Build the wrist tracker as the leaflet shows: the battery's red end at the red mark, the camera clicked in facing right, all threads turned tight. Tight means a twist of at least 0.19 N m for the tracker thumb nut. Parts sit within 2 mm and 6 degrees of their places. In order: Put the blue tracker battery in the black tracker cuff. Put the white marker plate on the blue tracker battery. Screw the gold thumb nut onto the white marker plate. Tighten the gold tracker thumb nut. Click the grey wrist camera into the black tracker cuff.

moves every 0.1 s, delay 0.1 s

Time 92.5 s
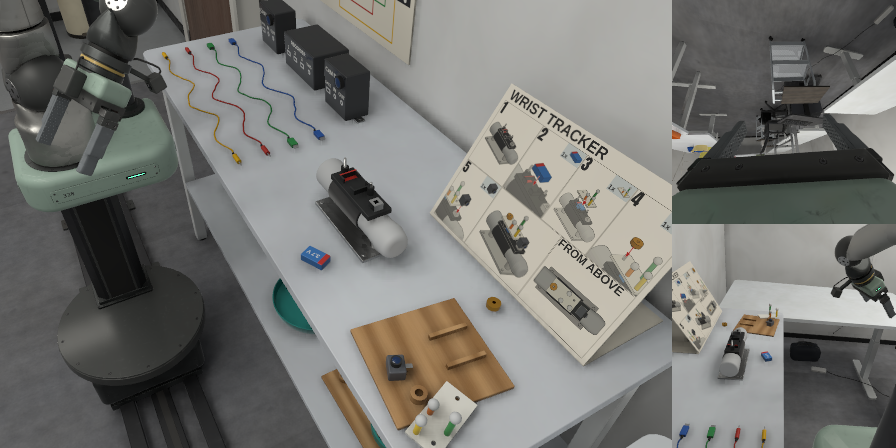C543 R398623416455573448573497432110e360542496

hold
B503500500
B512500500
B524500500
B536501500
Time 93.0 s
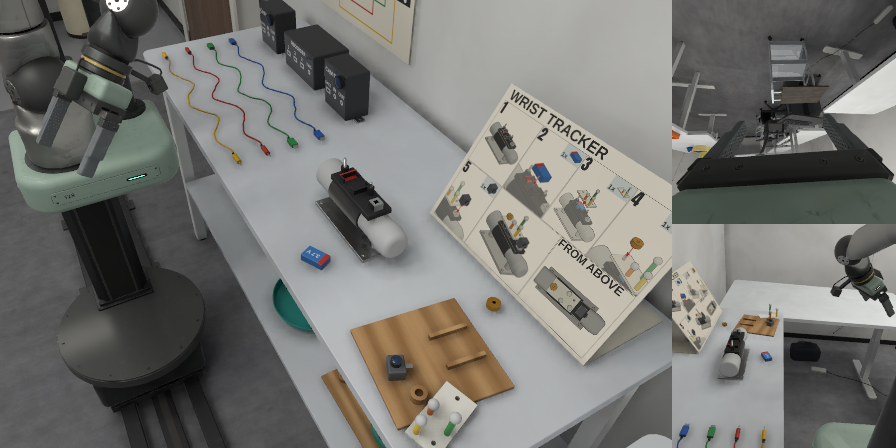C543 R401623412455573448573497432110e362542492

B546501500
B554500500
B560500500
B563501500
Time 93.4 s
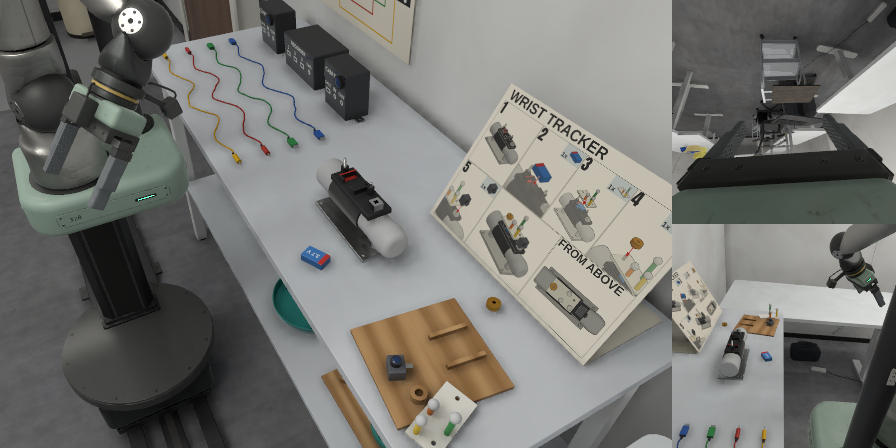C543 R411623391455573448573497432110e372542471

B564501501
B562500501
B558501500
B552501500
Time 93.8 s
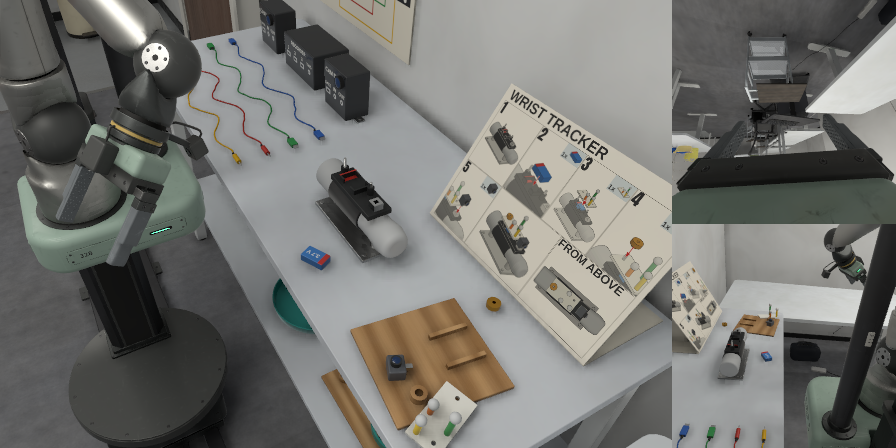C543 R424623367455573448573497432110e385542447

B545500500
B536500500
B525500500
B512500500
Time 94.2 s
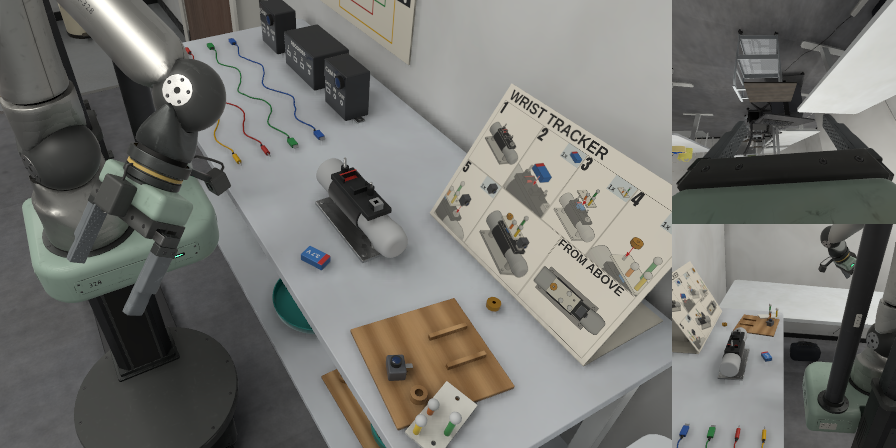C543 R432623353455573448573497432110e392542434

hold
hold
hold
hold
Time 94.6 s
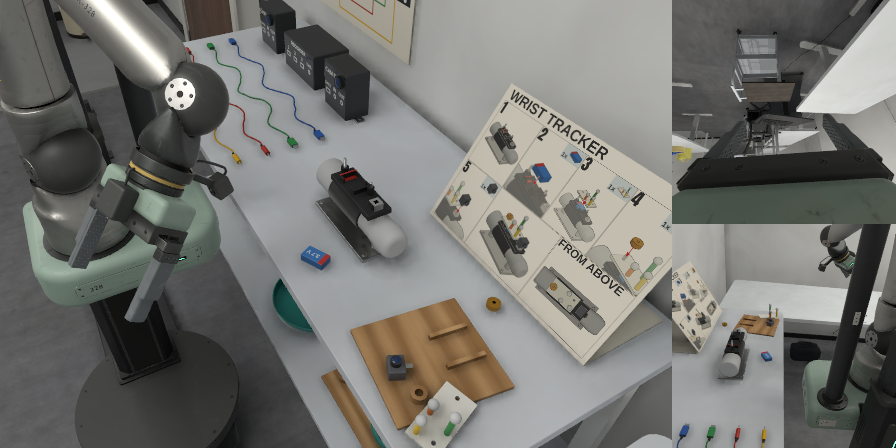C543 R432623352455573448573497432110e393542432

hold
R503504505500501498500
R508509511500502494500
R514515521500503489500
R519522529501506484500
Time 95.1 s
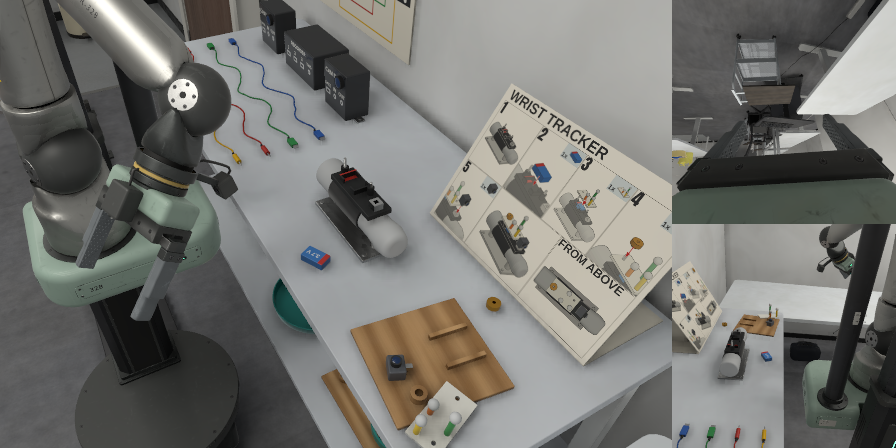C543 R434626355458575449571492431110e392542433

R525527537502509478500
R529531543503511474485
R530531546504514472500
R530531546505516471471
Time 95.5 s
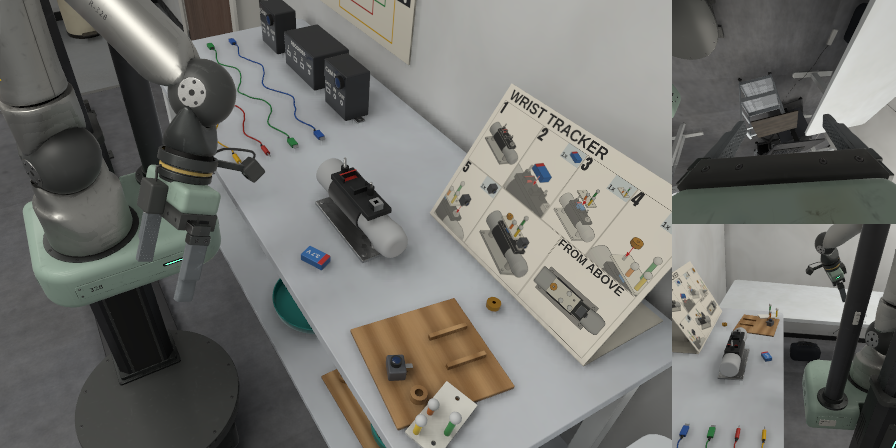C543 R444636370476586454558475422110e390542436

R531531546507518472500
R531529547508519473486
R531530547509520476500
R529530546511521478487
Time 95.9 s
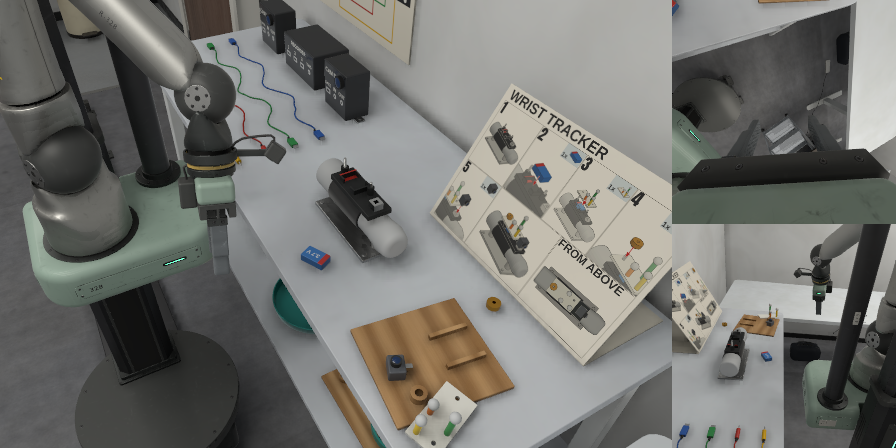C543 R459651392506594466517465408067e389542438

R529530545512522482500
R528530546511522485494
R528531545511521488500
R527533544511520491500
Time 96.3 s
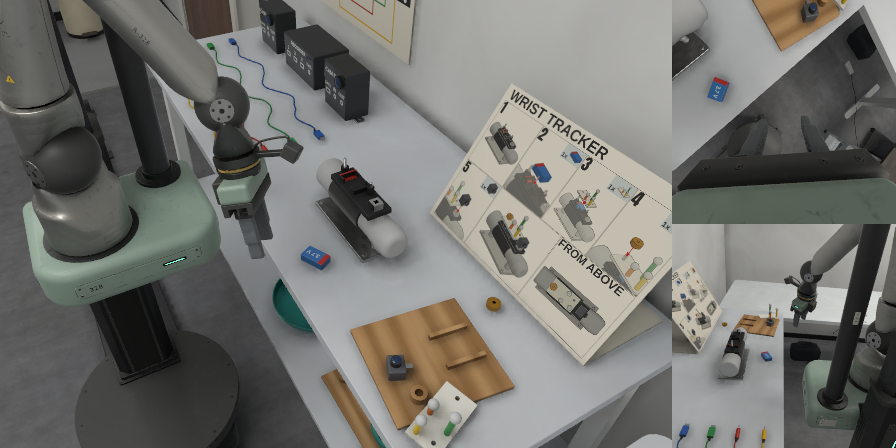C543 R472664412521595476478481404048e400543433

R526535542510519494500
R525537539509518496500
R522536532507515498500
R518532524505511499500
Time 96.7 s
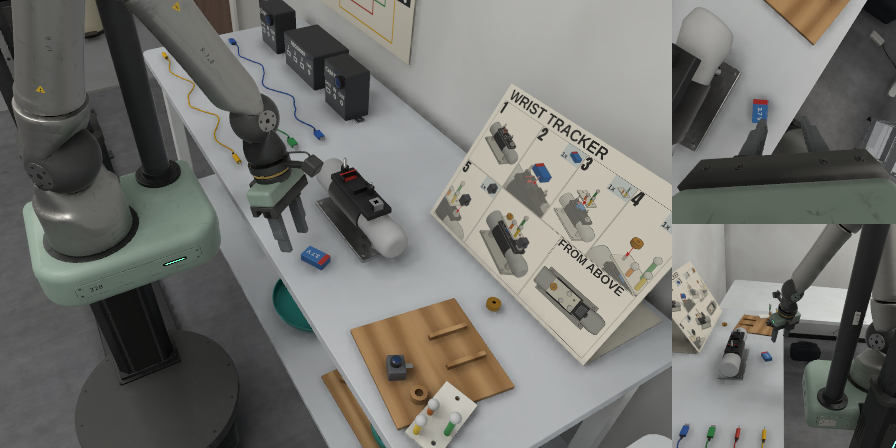C543 R482680430523596483451497413048e423549430

R512524515503507500500
R507515507502504500500
R504507502
hold
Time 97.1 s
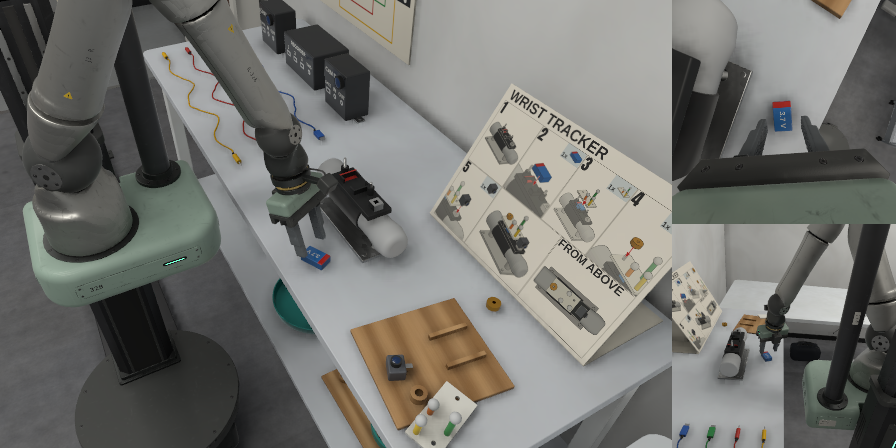C543 R487689435521597485442500418048e433553432

hold
hold
R500502500500501500500
R501505500
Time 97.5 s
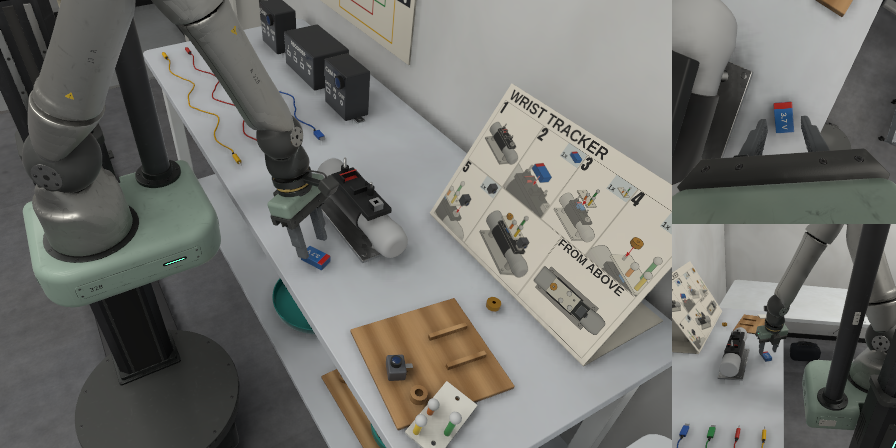C543 R487689435521597485442500418048e433553432

R502508499
R502510498
R502511498
R502510499
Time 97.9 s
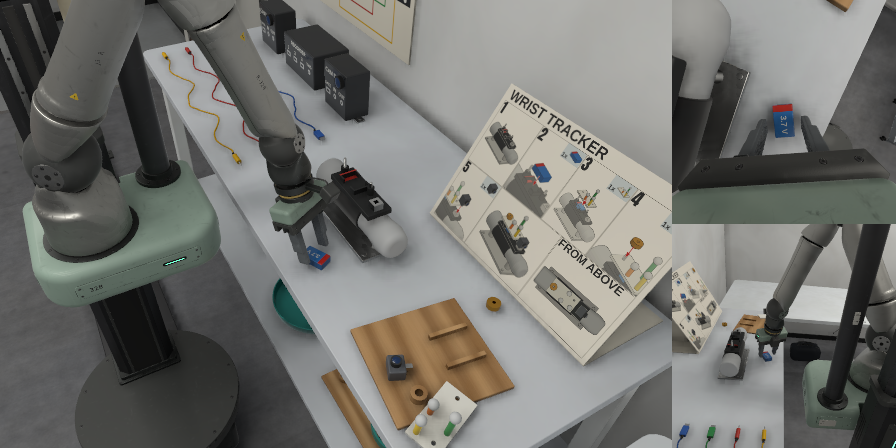C543 R488694435521597485442500419048e437556434

R502507499
R501504499
hold
R500500500
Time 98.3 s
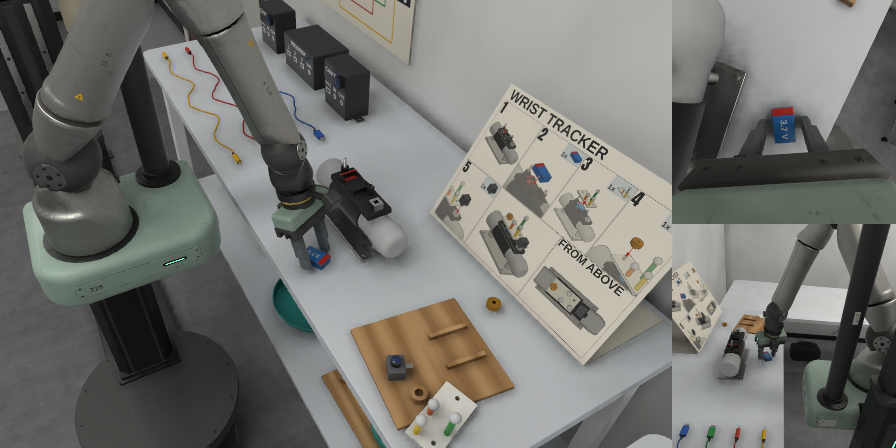C543 R489696435521597485442500419048e439557435

hold
R501500500500500500460
R500500500500500500460
R500500500500500500460
R500500500500500500490
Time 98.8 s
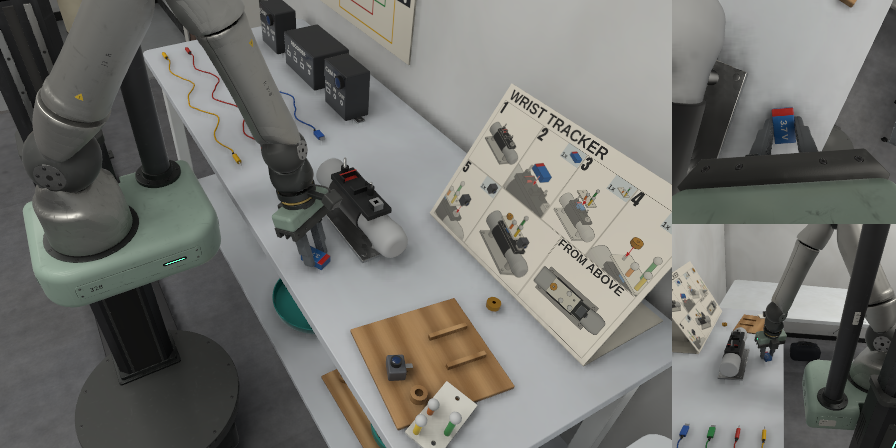C543 R489696435521597485442500419029e439557435

R500500500500500500490
R500500500500500500490
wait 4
R500497500
R500493500500499500500
R500486501500494501500
R501479502499488502500
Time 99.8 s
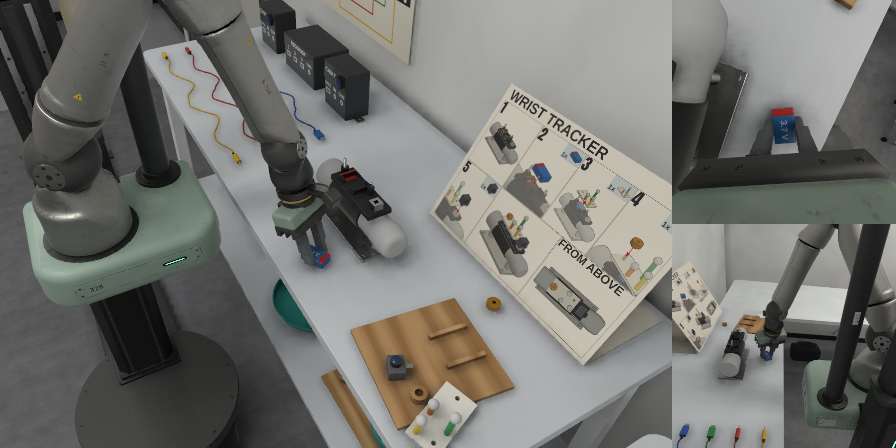C543 R489694435521597485443500418029e436555432

R502474503499481502500
R504473505499475503500
R505474507498470504500
R506477508498467504500
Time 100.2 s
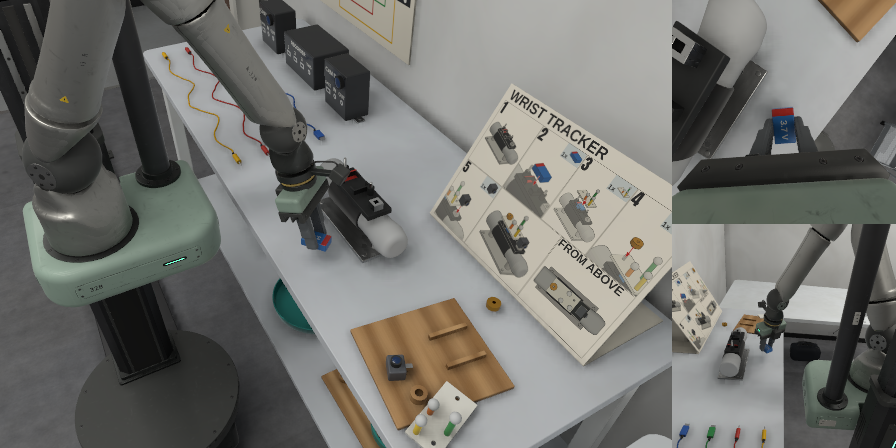C543 R490682436521597490472497404029e427551424

R506480509498465504500
R506482510498465504500
R508483511499466503500
R508485511499466503500
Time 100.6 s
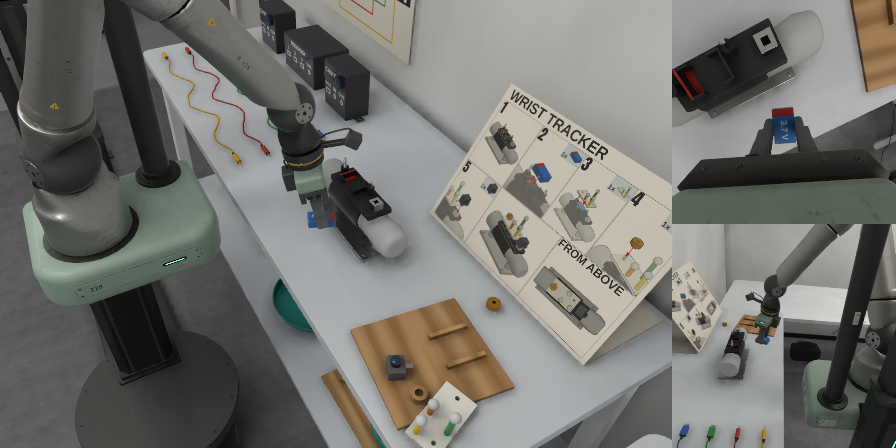C543 R493674441519598498524493403029e424551416

R508486511499465503500
R508487512499465503500
R508487513500465502500
R509488513501465502500e513517472
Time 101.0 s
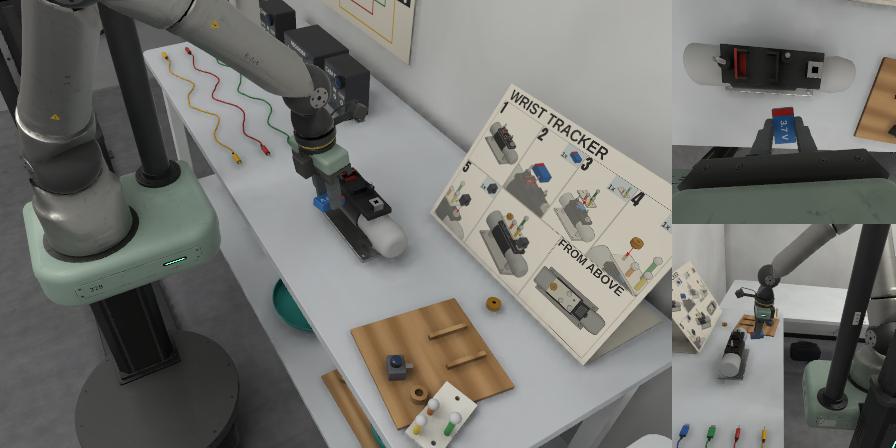C543 R496667446514599505570494428029e426555406

R510490514502466503500
R510491514502466503500
R510492516503466502500
R511494517504466501500
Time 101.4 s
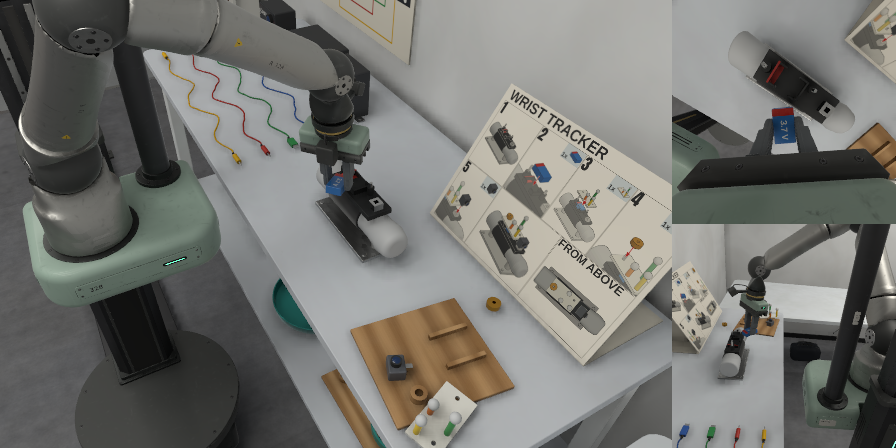C543 R500663452505599513596499473029e434565395

R512499518504466501500
R512503518505467501500
R511508516506471501500
R508512512505475501500
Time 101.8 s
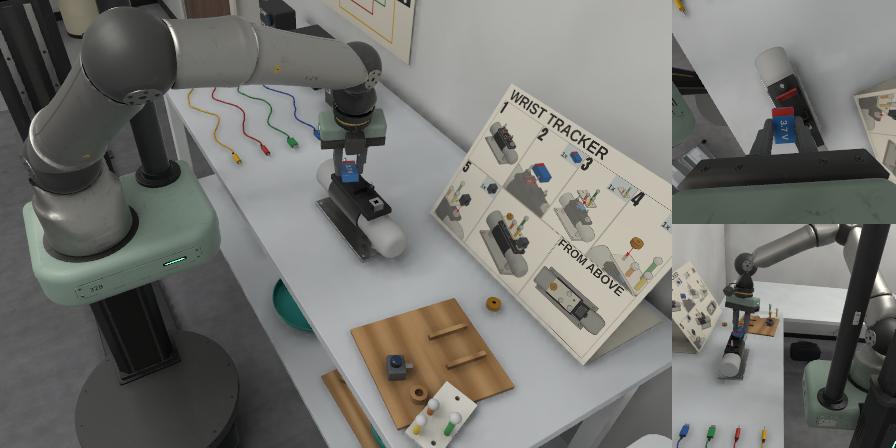C543 R506663460494598520597501523029e446578390

R505512509504482501500
R502509505503489500500
R500505501
R500501500500499500500
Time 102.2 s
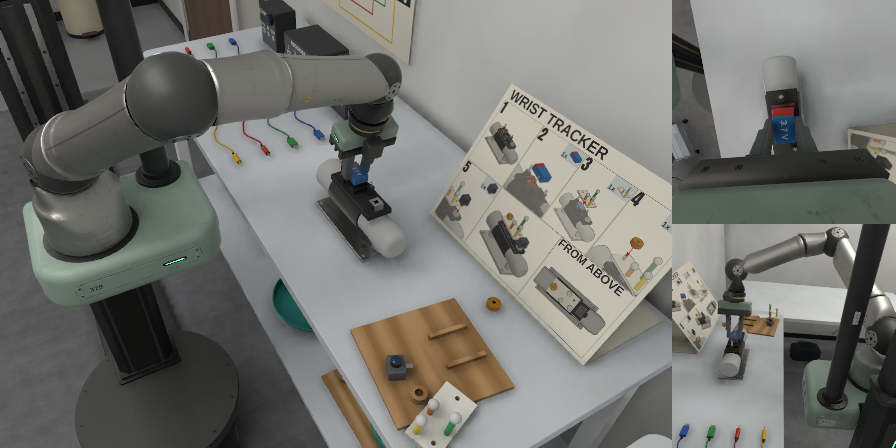C543 R507667463488597523589500545029e452584389

hold
hold
R500500500
R500501500
R500502500
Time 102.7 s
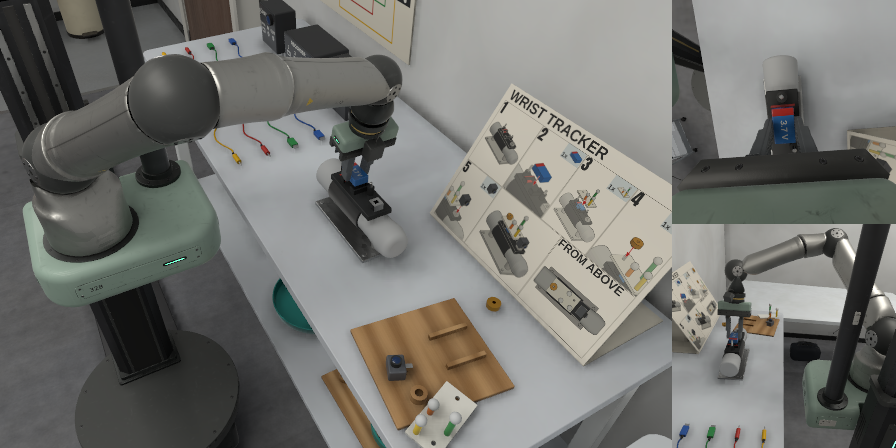C543 R507667463488597523589500546029e452585389

R500503500500499500500
R500505500
R500505500e502506497
R500505500e502505497
